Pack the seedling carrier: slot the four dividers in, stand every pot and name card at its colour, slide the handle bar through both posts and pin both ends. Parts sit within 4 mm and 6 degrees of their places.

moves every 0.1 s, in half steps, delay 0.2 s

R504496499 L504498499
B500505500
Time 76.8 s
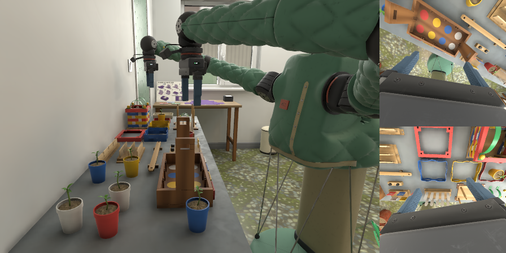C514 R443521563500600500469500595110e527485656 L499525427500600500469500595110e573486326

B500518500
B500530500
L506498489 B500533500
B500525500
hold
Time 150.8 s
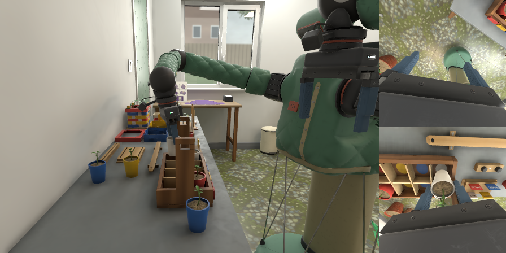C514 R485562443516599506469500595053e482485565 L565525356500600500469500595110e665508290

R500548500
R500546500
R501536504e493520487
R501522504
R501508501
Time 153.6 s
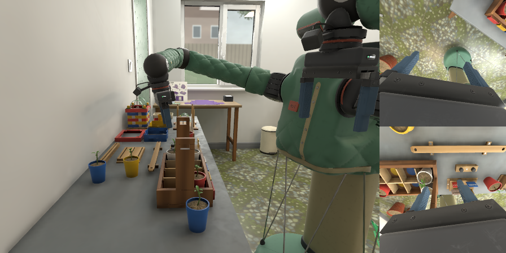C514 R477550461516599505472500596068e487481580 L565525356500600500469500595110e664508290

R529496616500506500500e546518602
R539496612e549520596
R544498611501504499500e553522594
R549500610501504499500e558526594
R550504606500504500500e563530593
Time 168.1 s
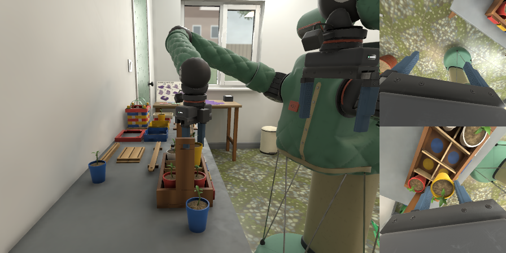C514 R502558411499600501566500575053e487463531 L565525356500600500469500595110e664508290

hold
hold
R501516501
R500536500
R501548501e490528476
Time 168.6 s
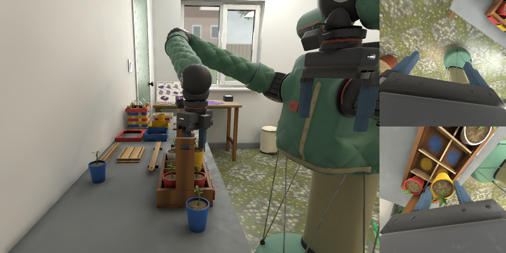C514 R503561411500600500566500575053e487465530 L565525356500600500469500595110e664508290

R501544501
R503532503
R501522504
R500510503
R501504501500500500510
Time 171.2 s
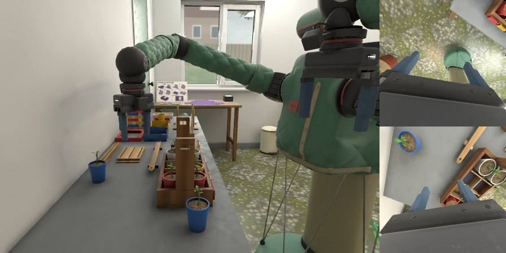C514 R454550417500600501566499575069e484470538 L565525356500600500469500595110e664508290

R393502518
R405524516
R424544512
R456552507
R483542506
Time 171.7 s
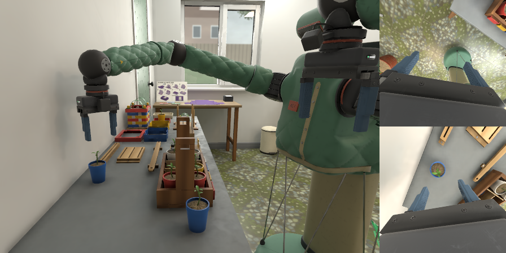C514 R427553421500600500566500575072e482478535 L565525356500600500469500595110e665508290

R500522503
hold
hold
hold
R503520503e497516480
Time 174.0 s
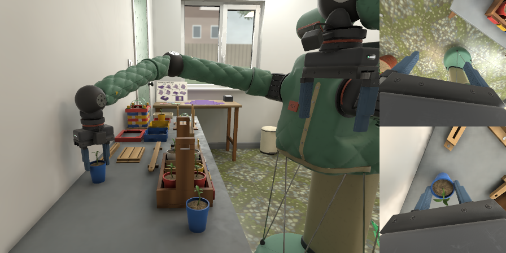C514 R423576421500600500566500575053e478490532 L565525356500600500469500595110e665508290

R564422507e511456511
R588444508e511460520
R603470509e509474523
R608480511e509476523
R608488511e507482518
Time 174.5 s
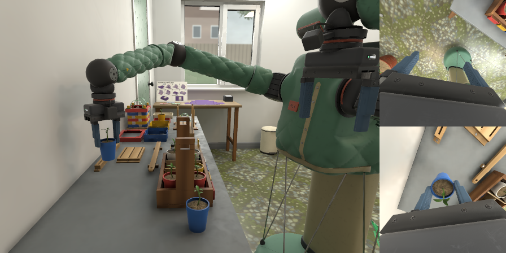C514 R436557422500600500566500575053e482478539 L565525356500600500469500595110e665508290

R609488512e509478514
R609488512
R610488511
R609488509
R612488509e507482499
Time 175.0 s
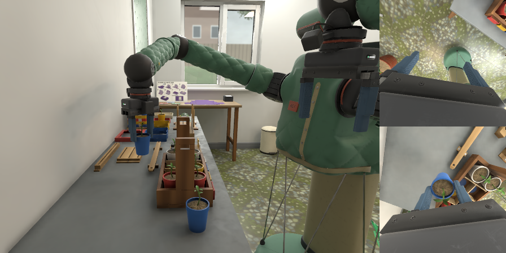C514 R463554424499600500566500575053e485469547 L565525356500600500469500595110e665508290

R610492511e508478494
R606496509e507482490
R595518509e501496484
R579538508e496508479
R550546507
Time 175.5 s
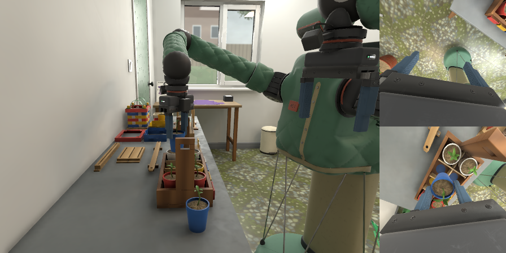C514 R491552427499600500566500575053e488462549 L565525356500600500469500595110e664508290

R518538504
R503522503
hold
hold
hold
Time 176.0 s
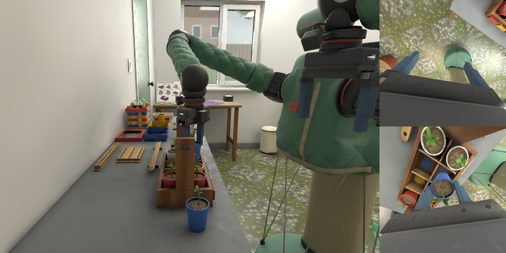C514 R501562427500600500567500575053e487465546 L565525356500600500469500595110e664508290

R501516501
R501536501
R501548501
R501544501e489524480
R503534503
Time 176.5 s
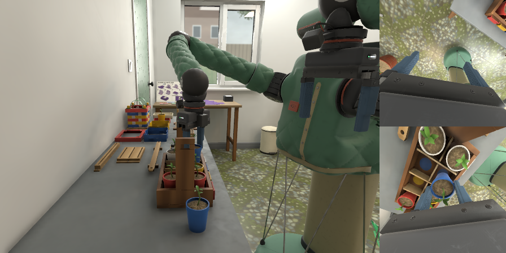C514 R502565427500600500566500575053e486467545 L565525356500600500469500595110e664508290

R503520503
R501510501
R500504503500500500510
hold
hold
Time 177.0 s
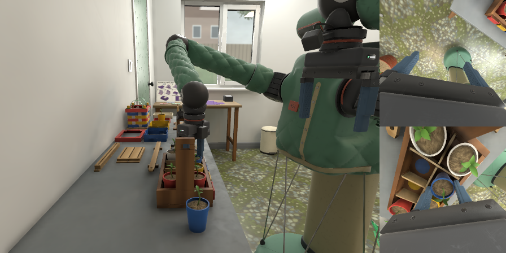C514 R502574427500600500566500575053e484470543 L565525356500600500469500595110e664508290

hold
hold
hold
R501472501
R503446500
R508416491e514466497
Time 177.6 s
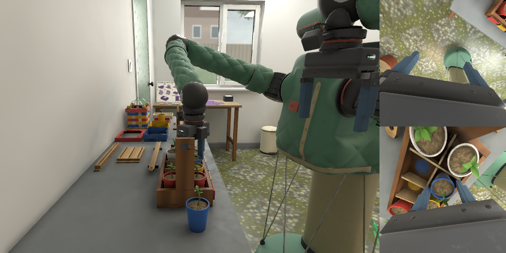C514 R502574427500600500566500575063e484471543 L565525356500600500469500595110e664508290

R517404477499500501504e518458484
R531410452e517462455
R545432429500500500505e512474425
R552458411e509484400
R550478404e509496391
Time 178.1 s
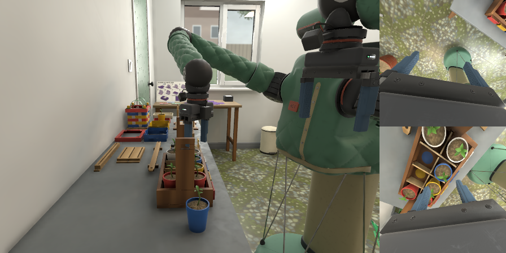C514 R505555422499600500566501575067e488461541 L565524356500600500469500595110e664508290

R539490398e511506384
R522492395500500500504e511516387
R501492391e511524390
R481494394e511532398
R463500396497500500500e511538401
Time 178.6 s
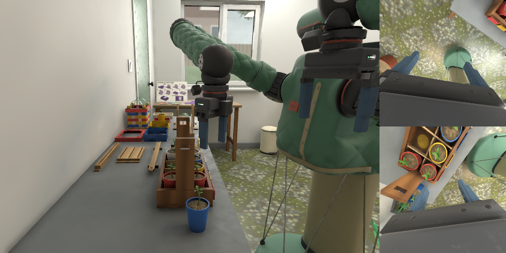C514 R515550396500600501566500575072e492458515 L565525356500600500469500595110e664508290

R454508404
R454528415
R463546432
R477552461
R490542487
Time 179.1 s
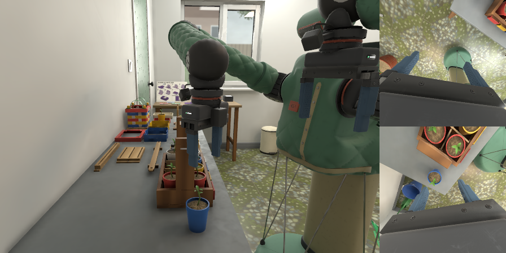C514 R507552370500600500566499575072e495466493 L565525356500600500469500595110e664508290

R497522503
hold
R501498504
hold
hold
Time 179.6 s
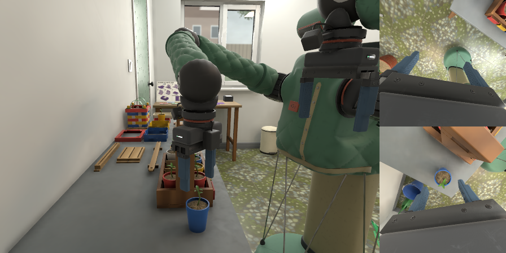C514 R504561365500600500566500575072e494473488 L565525356500600500469500595110e664508290

hold
R501520504
R501542504
R501560501e496540476
R500560500e497540475
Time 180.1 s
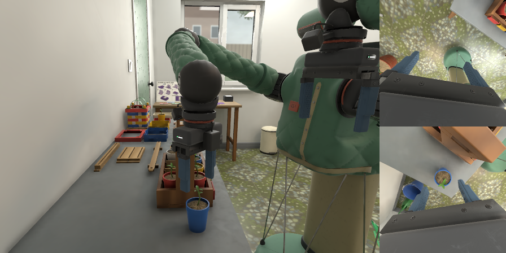C514 R504562365500600500566500575072e494473487 L565525356500600500469500595110e664508290

R501550501
R501534504
R501514504
hold
hold
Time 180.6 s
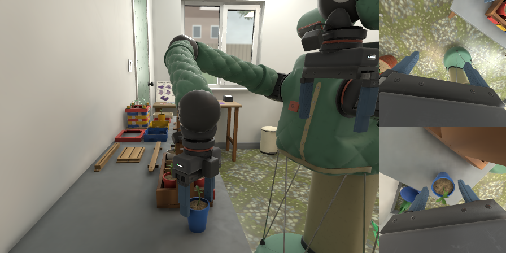C514 R504576365500600500566500575072e493480485 L565525356500600500469500595110e664508290

R501496501500500500478
hold
hold
hold
hold
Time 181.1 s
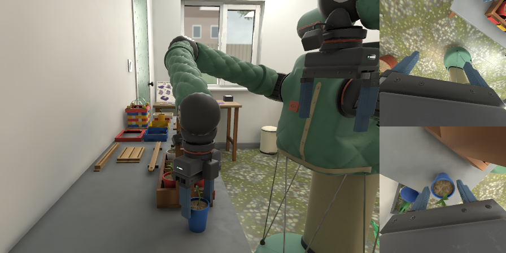C514 R504577365500600500566500575055e493480485 L565525356500600500469500595110e664508290

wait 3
R500466503
R494436506
R475410509
R453404513e503474514
R428416519e499484516
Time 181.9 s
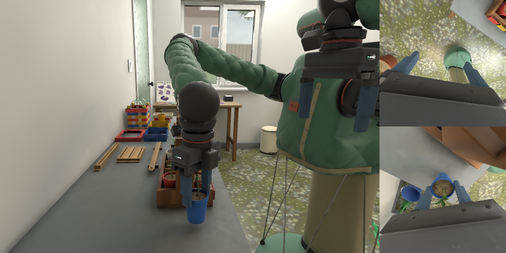C514 R503569365500600500566500575053e493478486 L565525356500600500469500595110e664508290

R408436525e493498518
R401462532
R398472543
R420478570
R447480594
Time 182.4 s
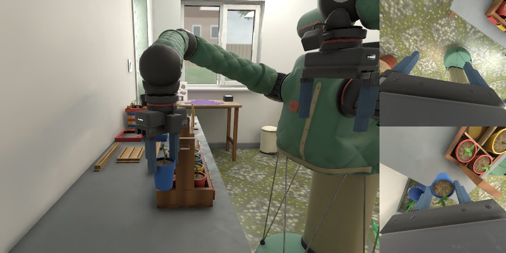C514 R482553371500600500566500575053e492472494 L565525356500600500469500595110e664508290

R484484608e482488586
R509490613e486484591
R527494614e489484593
R537496607e493488589
R543502610e496490589
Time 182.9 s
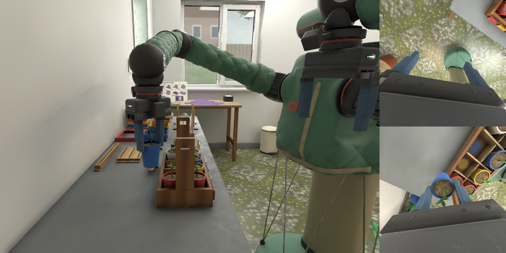C514 R473550395500600500566501575053e487469517 L565524356500600500469500595110e664508290

R544508609
R540522602
R534540585
R521546552
R510542521e492522500
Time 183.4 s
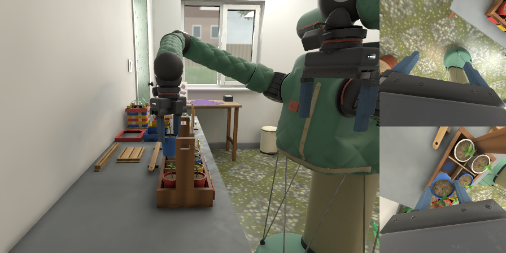C514 R483554422500600500566501575053e486465543 L565524356500600500469500595110e664508290

R504526504
hold
hold
hold
R501496504
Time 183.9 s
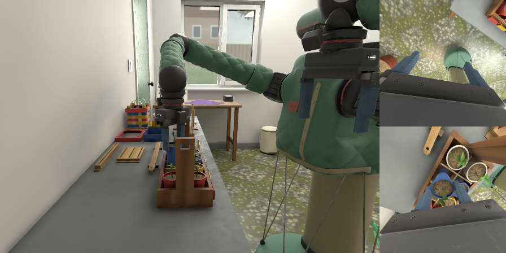C514 R485562426500600500566500575053e485468548 L565525356500600500469500595110e664508290

R500500503
R501516501
R501534501
R503546503
R500546503
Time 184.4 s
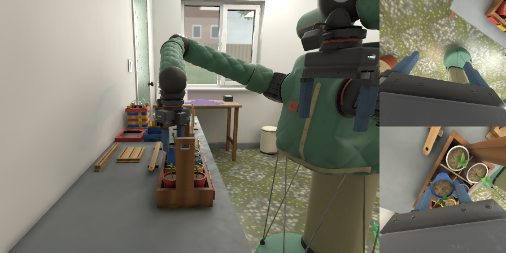C514 R485564426500600500566500575053e485469547 L565525356500600500469500595110e664508290

R503536503e490522482
R501522501
R501508501
R500504503500500500510
hold
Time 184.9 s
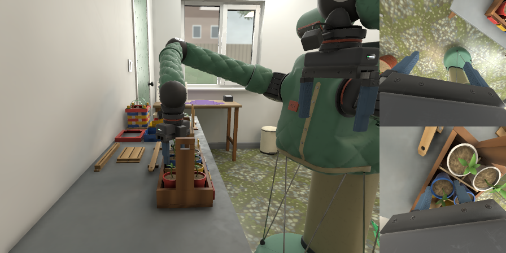C514 R485573426500600500566500575053e483474545 L565525356500600500469500595110e664508290

hold
hold
hold
hold
R503472503
R503446503
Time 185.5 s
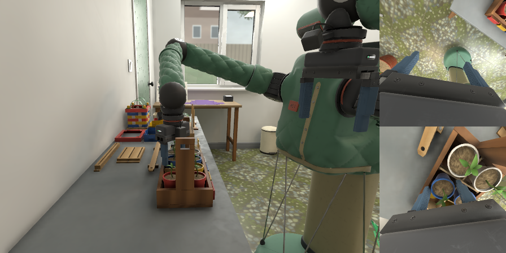C514 R485574426500600500566500575063e483474545 L565525356500600500469500595110e664508290

R501416504e513468507
R501398510e518458513
R499388521e520458525
R496390535500502500503e520462537
R492400554e520470554
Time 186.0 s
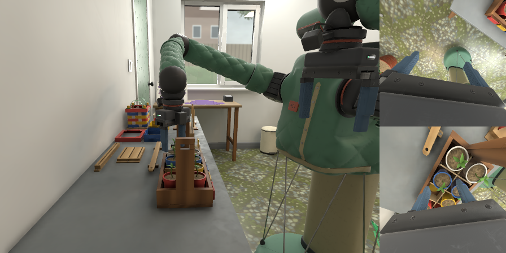C514 R485559427500600500566500575063e486467549 L565525356500600500469500595110e664508290

R488412572500500500500e522478566
R485434589e520490579
R485452600e522498589
R484472608e522510592
R482486612e522520595
